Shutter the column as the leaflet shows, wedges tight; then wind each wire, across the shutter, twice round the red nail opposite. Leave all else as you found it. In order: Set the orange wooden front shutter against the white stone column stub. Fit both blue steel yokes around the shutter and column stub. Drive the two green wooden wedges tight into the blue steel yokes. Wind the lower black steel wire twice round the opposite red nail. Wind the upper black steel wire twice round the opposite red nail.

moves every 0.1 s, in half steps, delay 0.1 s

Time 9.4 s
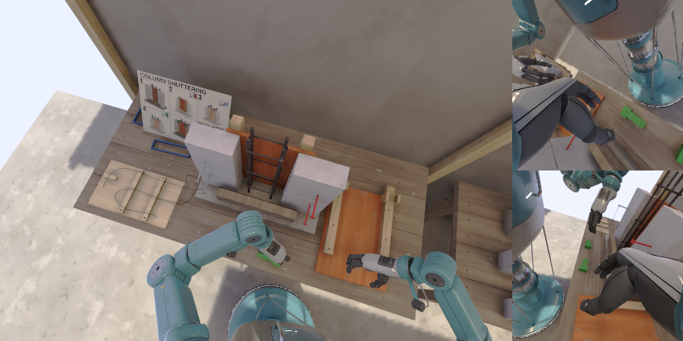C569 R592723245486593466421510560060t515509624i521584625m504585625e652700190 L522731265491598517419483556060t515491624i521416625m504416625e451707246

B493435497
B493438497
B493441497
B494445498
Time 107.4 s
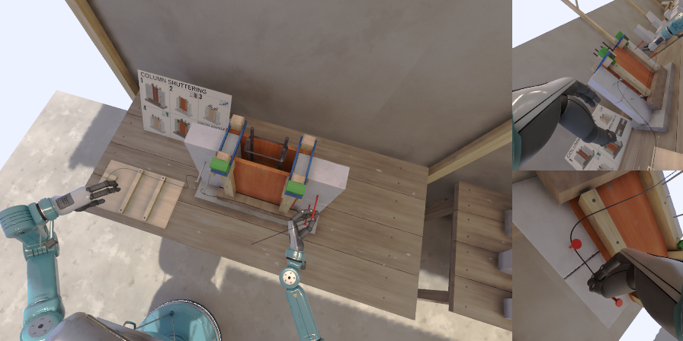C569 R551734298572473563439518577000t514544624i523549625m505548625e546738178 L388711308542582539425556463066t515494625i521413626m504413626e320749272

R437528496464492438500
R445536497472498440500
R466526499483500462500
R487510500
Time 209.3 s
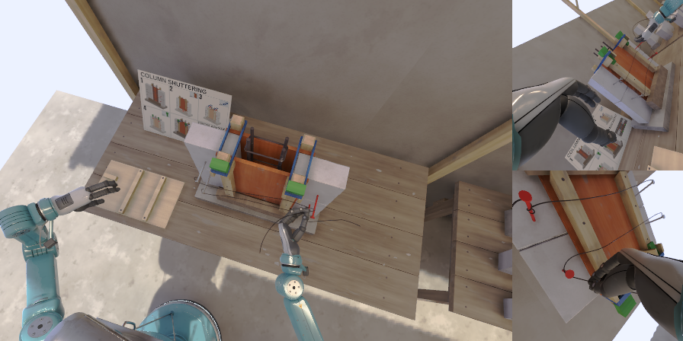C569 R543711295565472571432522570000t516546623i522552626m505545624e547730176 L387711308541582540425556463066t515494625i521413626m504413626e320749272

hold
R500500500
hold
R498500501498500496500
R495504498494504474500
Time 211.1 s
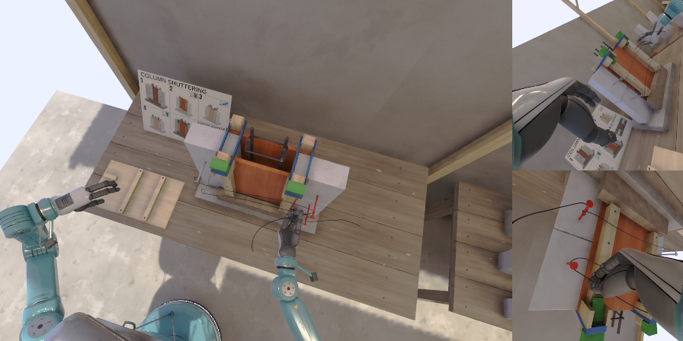C569 R538715294536447577470572563000t516546623i523552626m505545624e547728174 L387711308541582540425556463066t515494625i521413626m504413626e320749272

R496516497489496443500
R495518498488496441500
R495522498488496441500
R496522500486498442500
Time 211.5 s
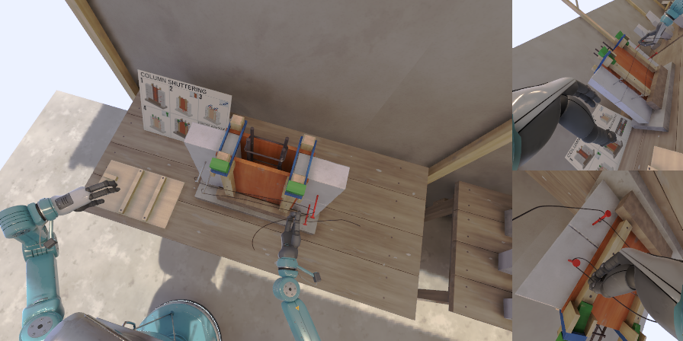C569 R536718293511444582501583556000t516546623i523552626m505545624e547728172 L387711308541582540425556463066t515494625i521413626m504413626e320749272

R496526500486498442500
R498528501487498444500
R502528499486498446500
R505526497486500451500
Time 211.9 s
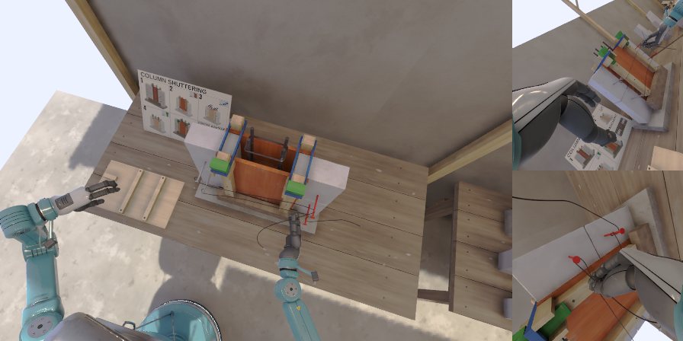C569 R535724294488453587534580549000t515546623i523552626m505545624e547727171 L387711308541582540425556463066t515494625i521413626m504413626e320749272

R504518498491500469500
hold
hold
hold
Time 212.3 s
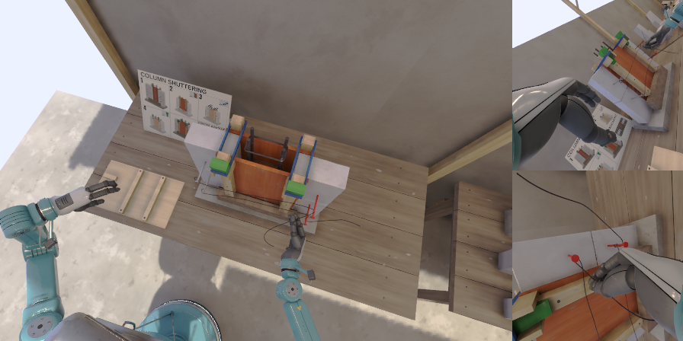C569 R535727293479460589549575545000t515546623i523552626m505545624e547727171 L387711308541582540425556463066t515494625i521413626m504413626e320749272

R511514499498504474500
R522528500495506451500
R531532500493504443500
R534526501493500441500
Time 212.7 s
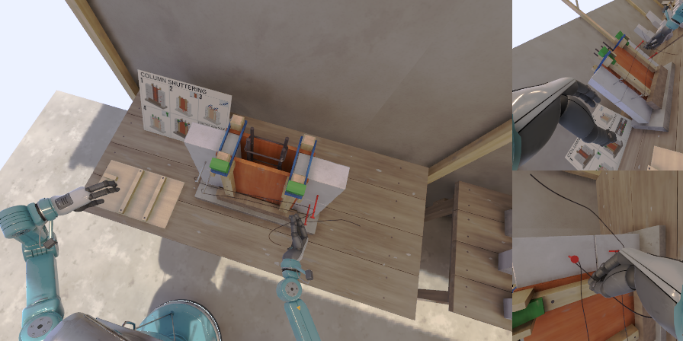C569 R537731293473468591566563542000t515546623i523552626m505545624e547728171 L387711308541582540425556463066t515494625i521413626m504413626e320749272

R538522501495498437500
R543518501497496437500
R545512500497496437500
R545506500494498436500e501492497
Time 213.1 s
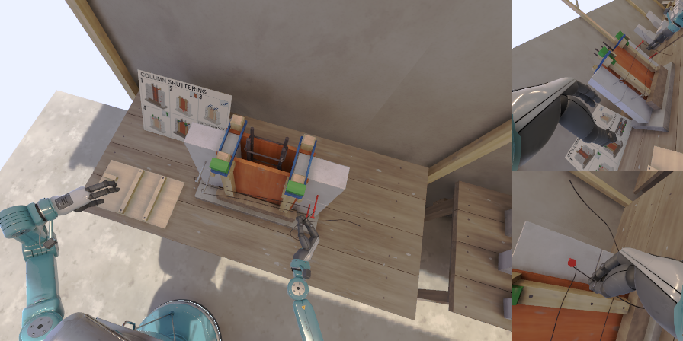C569 R545736294461487591586529541000t515546623i523552626m505545624e547729169 L387711308542582540425556463066t515494625i521413626m504413626e320749272

R544500502496498435500
R543496505497498437500
R542494508498498438500
R538490508500498442500
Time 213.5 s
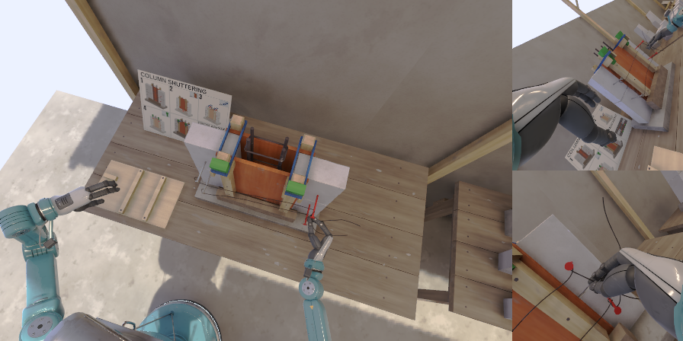C569 R554737294458509590590487543000t515546623i523552626m505545624e547728170 L387711308542582540425556463066t515494625i521413626m504413626e320749272

R525494505499498462500
hold
hold
hold
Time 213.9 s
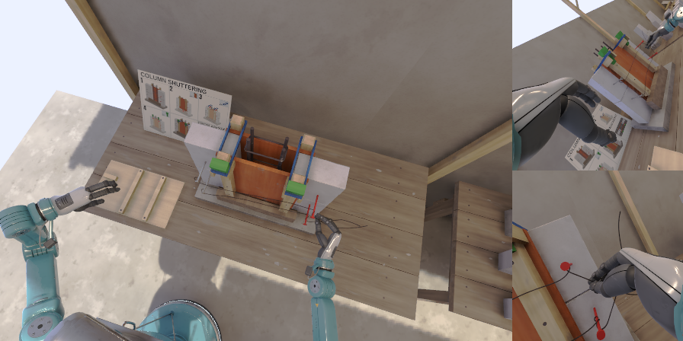C569 R558736295460519590584468544000t515546623i523552626m505545624e547729171 L387711308542582540425556463066t515494625i521413626m504413626e320749272

hold
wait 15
R511492504505508479500
R522484507509514460500
R525480510510514450500
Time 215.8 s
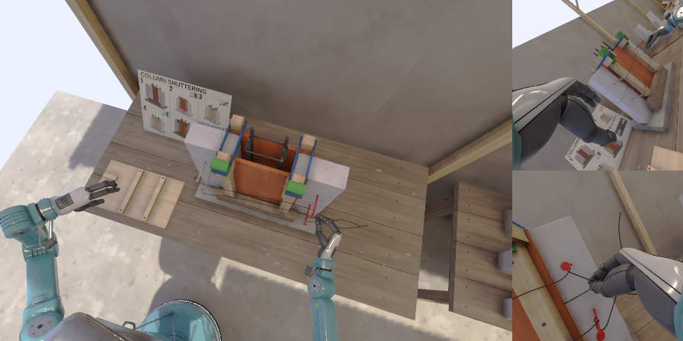C569 R560735296466520592582459540000t515546623i523552626m505545624e547729172 L387711308541582540425556463066t515494625i521413626m504413626e320749272

R524478508512510449500
R522476509510502448500
R520472508504496446500
R517468507495494446500
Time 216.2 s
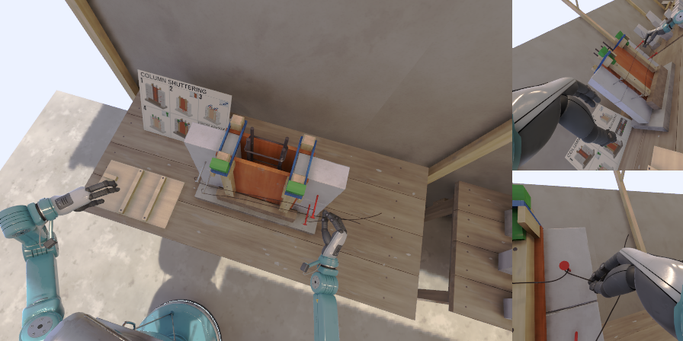C569 R565731298478524595562429532000t515546623i523552626m505545624e547730176 L387711308541582540425556463066t515494625i521413626m504413626e320749272

R515466508486496446500
R510464506481504445500
R504464504481510445500
R499464503484512450500
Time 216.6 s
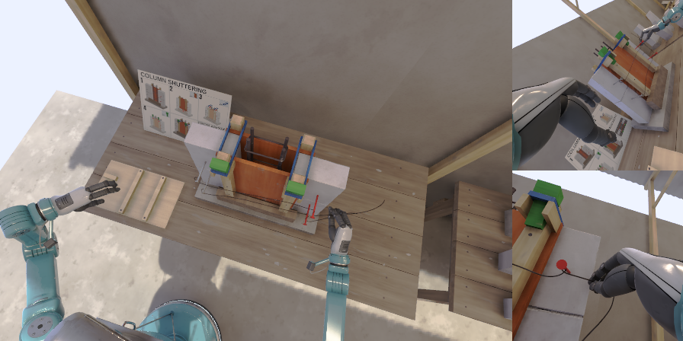C569 R568724299491540591530414541000t515546623i523552626m505545624e547727177 L387711308541582540425556463066t515494625i521413626m504413626e320749272

R495470503485512456500
R495478503488512463500
R496486502494506479500
hold
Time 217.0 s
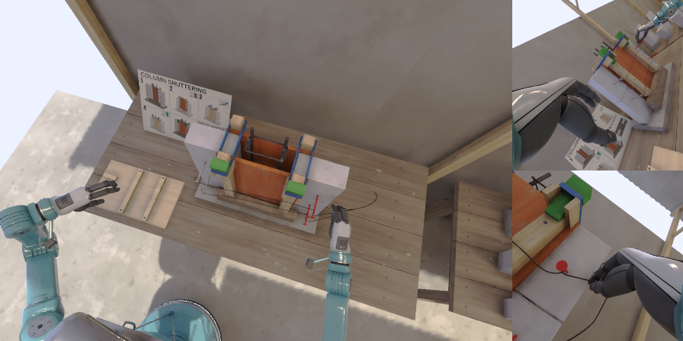C569 R568719299512548587508412548000t515546623i523552626m505545624e547727177 L387711308541582540425556463066t515494625i521413626m504413626e320749272

R500498500500500500500
hold
hold
hold
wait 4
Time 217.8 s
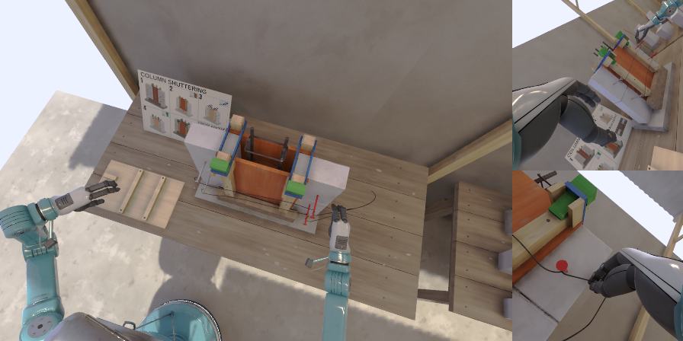C569 R568719299512548587507412548000t515546623i523552626m505545624e547727177 L387711308541582540425556463066t515494625i521413626m504413626e320749272

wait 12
R499502507501498497500
R500504509502496495500t501505497i499495497m500504500
R501502506503496492500t500492500i499505499m500510501
R500500500504494491500t500483501i499512500m500515501
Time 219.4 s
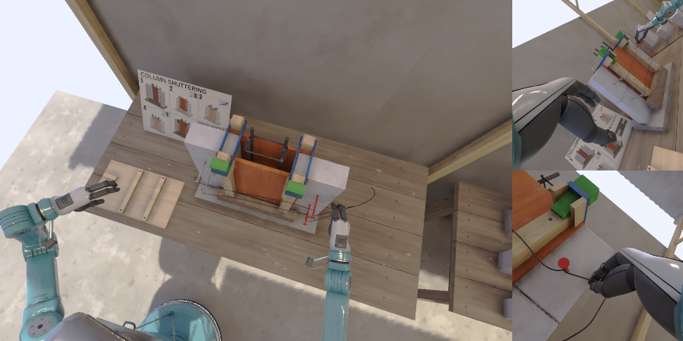C569 R569719300512547588503412547000t515546622i523554625m505548623e547725178 L387711308541582540425556463066t515494625i521413626m504413626e320749272

R498498492508492489500t500481502i499511500m500518502
R496494479513492487500t500483502
R494494462523490493500t500491501m500506501
R494492445535488502500t500498500
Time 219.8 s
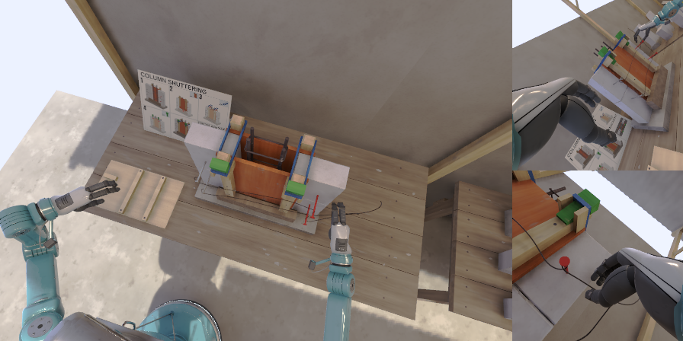C569 R567718296510536593493407537024t515526625i522565625m505565625e547726175 L387711308542582540425556463066t515494625i521413626m504413626e320749272

R497488428544488529500t500502500
R497484419550486558500t500503500
R501480428541488585500
R504480446527486601500
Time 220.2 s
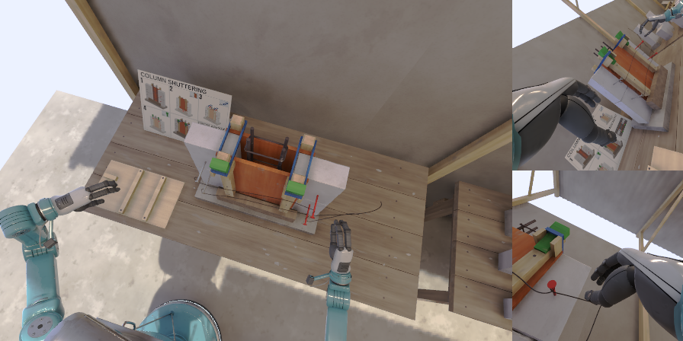C569 R566713281494506600528404507022t515528625i522565625m505565625e546727164 L387711308542582539425556463066t515494625i521413626m504413626e320749272

R502482463518484610500
R499488476514484612500
R496496484516486611500
R495502489516490611500
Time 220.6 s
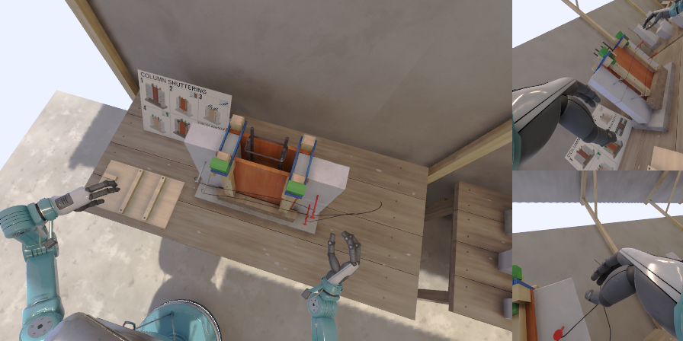C569 R566710275487484598588453504022t515528625i522565625m505565625e545724158 L387711308542582540425556463066t515494625i521413626m504413626e320749272

R491504491514496612500
R486506494512498613500
R480508497510494612500
R479508497508490613500
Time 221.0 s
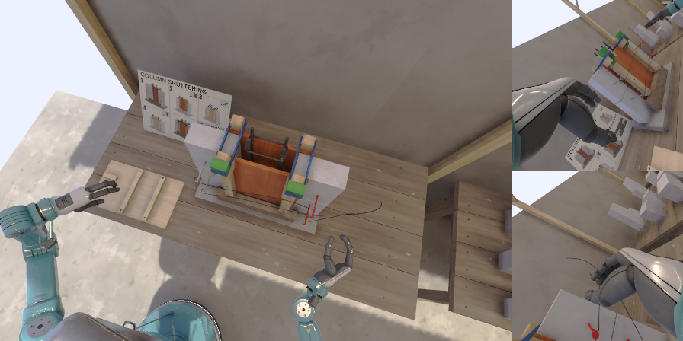C569 R564710273503470595595531507022t515528625i522565625m504565625e545723157 L387711308541582540425556463066t515494625i521413626m504413626e320749272

R479508497510488612500
R477508498514486612500e500498496
R480508501520484611500e500500491
R485506501527486610500e497500486
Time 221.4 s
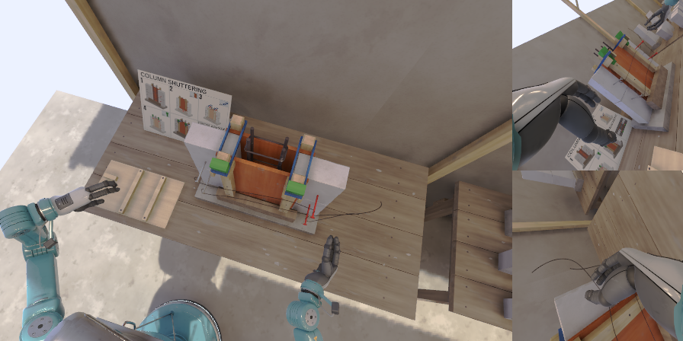C569 R560711273519469593541589522022t515528625i522565625m505565625e544722156 L387711308542582539425556463066t515494625i521413626m504413626e320749272

R489502501534490606500e498498483
R494500501535496605500e498502483
R499498503535498605500
R502500504536500607500
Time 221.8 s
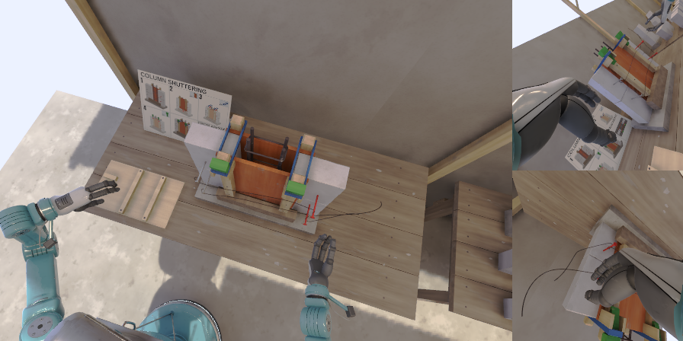C569 R559711273541468586468583546022t515528625i522565625m505565625e544722153 L387711308541582540425556463066t515494625i521413626m504413626e320749272

R503498505536502607500
R504498504535502605500
R505496506531502605500
R506496508526502608500
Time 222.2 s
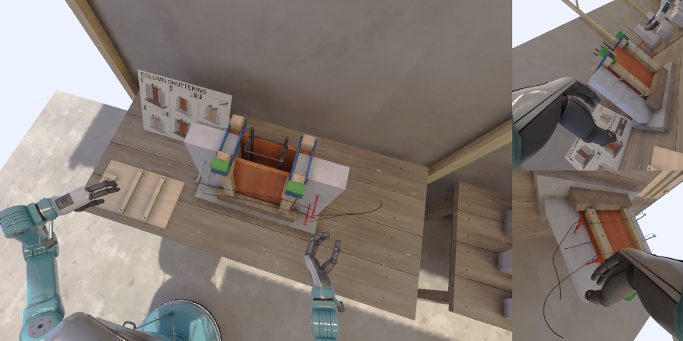C569 R561711273561488579425524561022t515528625i522565625m505565625e543722151 L387711308541582540425556463066t515494625i521413626m504413626e320749272

R505496511520498611500
R508496512514496612500
R509496513511496611500
R506498517510496612500
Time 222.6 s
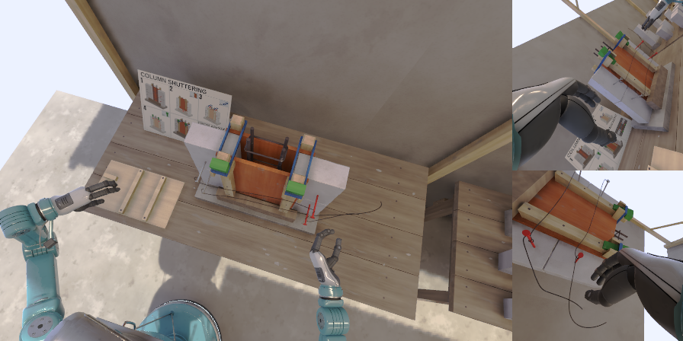C569 R563712276553528580433455559022t515528625i522565625m505565625e544722154 L387711308541582540425556463066t515494625i521413626m504413626e320749272

R508502521508500613500
R510502524505502607500
R510506533503506586500
R511508539499508565500
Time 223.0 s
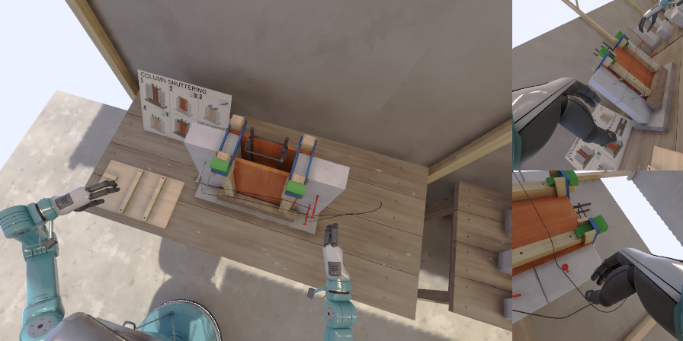C569 R563713281523553581483420557022t515528625i522565625m505565625e546723160 L387711308541582540425556463066t515494625i521413626m504413626e320749272

R510508538498508550500
R506504521499506530500
hold
hold
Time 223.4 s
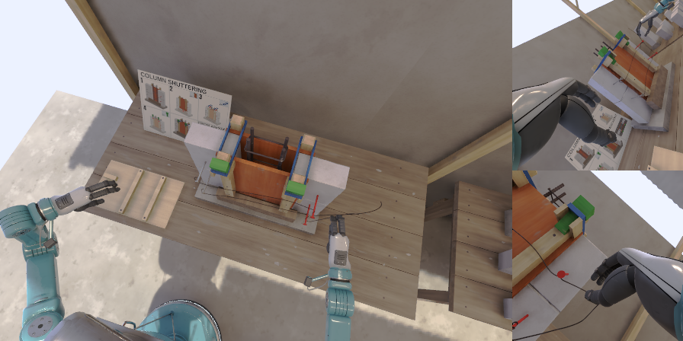C569 R564715286513558580505419558022t515528625i522565625m505565625e547724165 L387711308541582540425556463066t515494625i521413626m504413626e320749272

hold
R501512515496502484500
R504520529494506470500
R507526537494506470500
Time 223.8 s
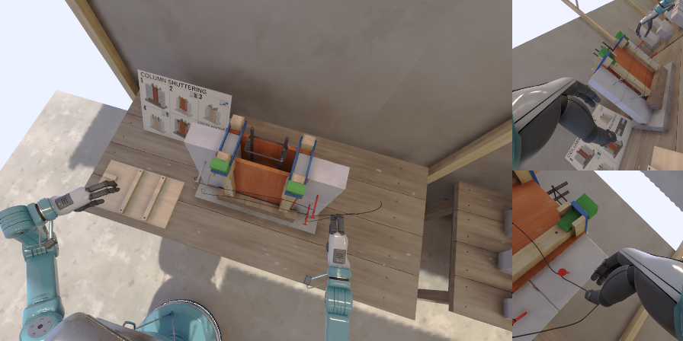C569 R565717289520558579497420560022t515528625i522565625m505565625e547725168 L387711308541582540425556463066t515494625i521413626m504413626e320749272

R510524533495506478500t500503500i499498500m500497500
R510522529496502488500t500505500i499496500m500495500
R510518524498498496500t500505500i500496500m500495500
R507512519498496501500t500505500i500496500m500495500
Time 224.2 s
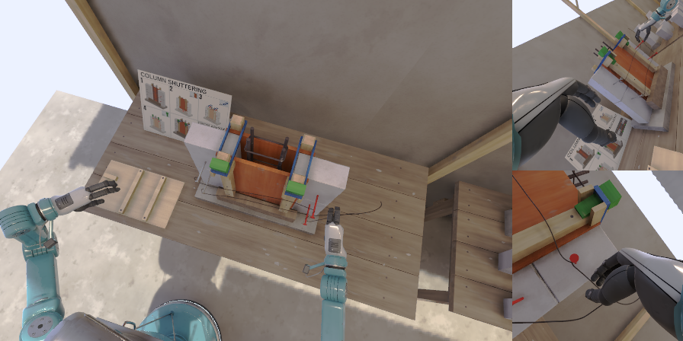C569 R567721296527558577490422562014t516532625i521562625m505561625e547726174 L387711308541582540425556463066t515494625i521413626m504413626e320749272

R505508513499496503500t500505500i500495500m500495500
R502500508t500505500m500495500
R502496504501498502500t499505500i500495500m500495500
R501496502500498500500t499505500i500495500m500495500
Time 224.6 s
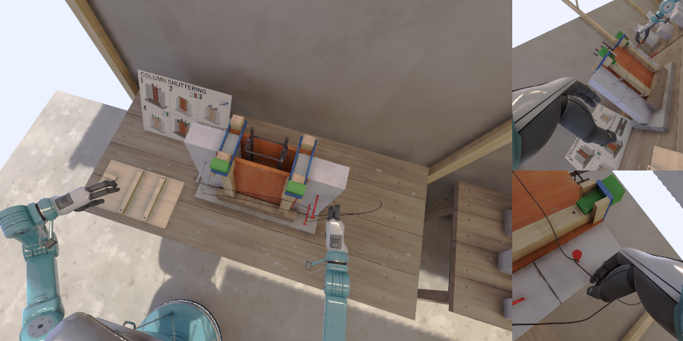C569 R568722298525558577490422562004t515538625i521557625m505556626e547726176 L387711308541582540425556463066t515494625i521413626m504413626e320749272

R500494500t500505500i500495500m500495500
R498496501497500499500t500502500i500497500m500499500
Rt501506498i500497499m500498499
R500500500t501512496i500493497m500496498
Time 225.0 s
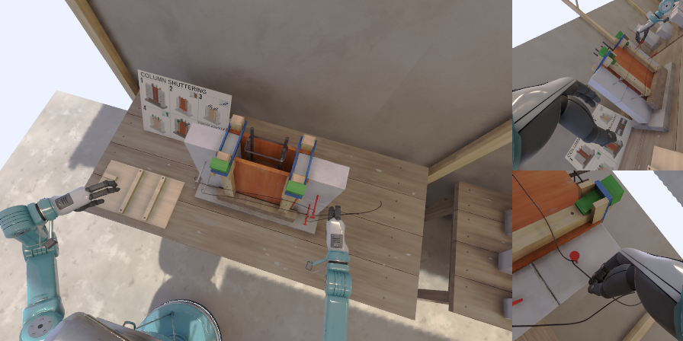C569 R568721298525559577489423563000t515541625i521553626m505552625e547726177 L387711308541582540425556463066t515494625i521413626m504413626e320749272

Rt502517493i499490495m500494497
Ri499490496
hold
hold
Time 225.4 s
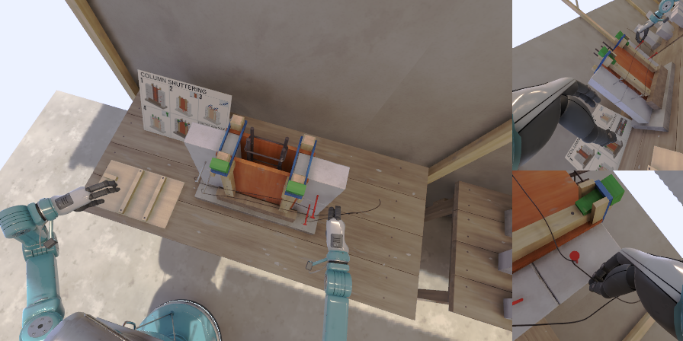C569 R568721298525559577489423563000t515545623i521552625m504550624e547726177 L387711308541582540425556463066t515494625i521413626m504413626e320749272

R492488497495508494500
R488476495488516486500
R486466494482512469500
R483466493476502452500
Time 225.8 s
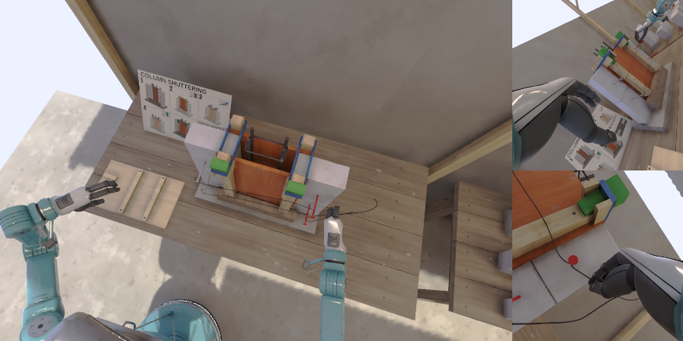C569 R566718297537561570485430570000t515544623i521552625m504550624e547725177 L387711308541582540425556463066t515494625i521413626m504413626e320749272

R476468492472496440500
R470472490475496437500
R465478489478496435500
R462482488482496433500
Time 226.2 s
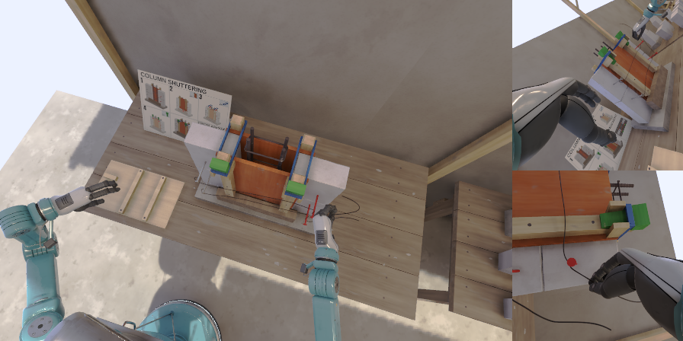C569 R562712294562550560457457579000t514544623i521552625m504550624e547722179 L387711308541582540425556463066t515494625i521413626m504413626e320749272

R461486490488496432500
R462490495492496432500
R462496499497496432500
R463500503498494434500
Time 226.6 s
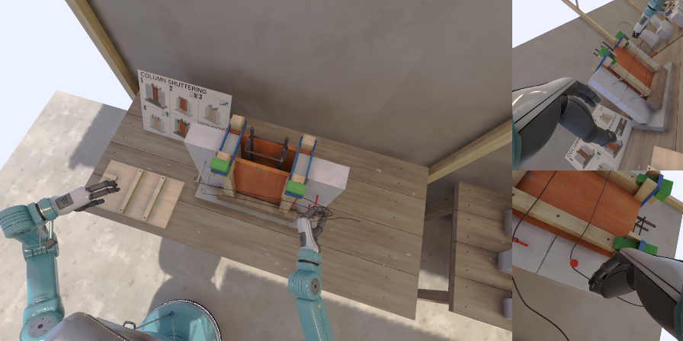C569 R554708293578518560441489580000t515544623i521552625m504550624e547722179 L387711308541582540425555463066t515494625i521413626m504413626e320749272

R474502502500494455500
R489502501500498482500
hold
hold
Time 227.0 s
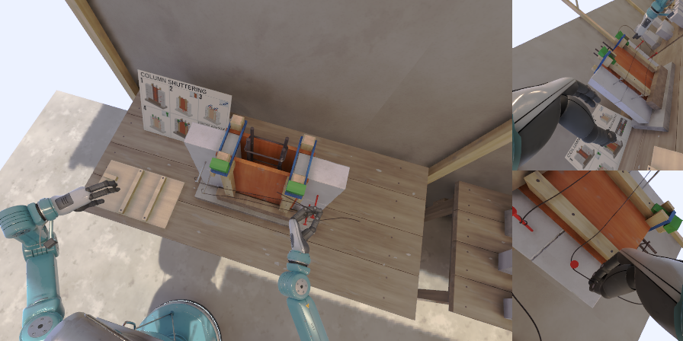C569 R551708293579502562438501579000t515544623i521552625m504550624e547723179 L387711308541582540425556463066t515494625i521413626m504413626e320749272

R498500501500498496500
R489504505508496471500
R480508510513492446500
R472514512502492434500
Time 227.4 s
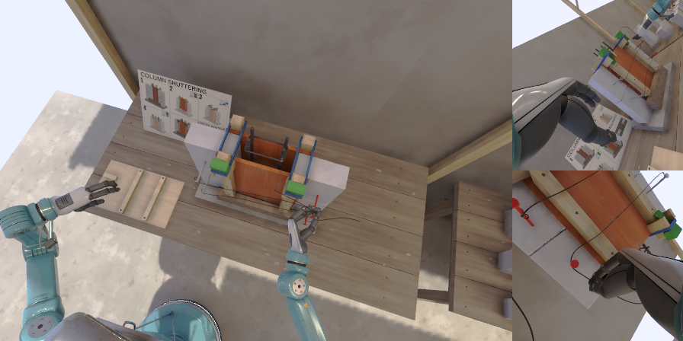C569 R549708294575484564437510577000t514544623i521552625m504550624e547725178 L387711308541582540425556463066t515494625i521413626m504413626e320749272

R469518514488496432500
R471524513484500432500
R474528511483502430500e500494509
R478532509483502430500e499496507
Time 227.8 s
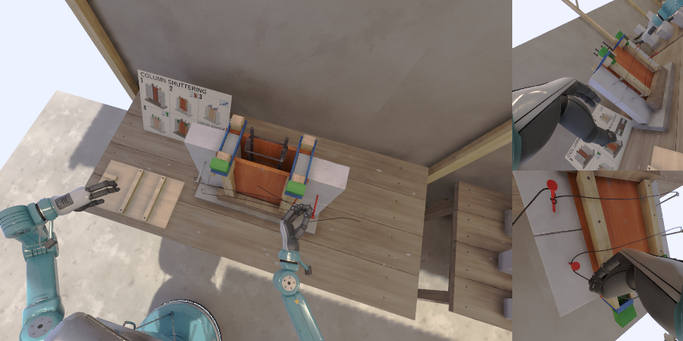C569 R543711297559456568451547573000t514544623i521552625m504550624e547726179 L387711308541582540425556463066t515494625i521413626m504413626e320749272

R481532507483502430500
R485536505483502430500
R488536504483500430500
R495538503484500432500
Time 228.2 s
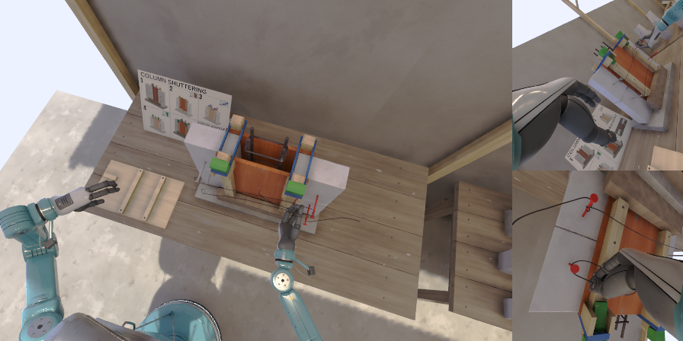C569 R538718298532441574483573566000t515544624i521552625m504549624e547726180 L387711308541582540425555463066t515494625i521413626m504413626e320749272

R502538499484500432500
R506540499483498430500
R512538496483498430500
R517536494483498430500
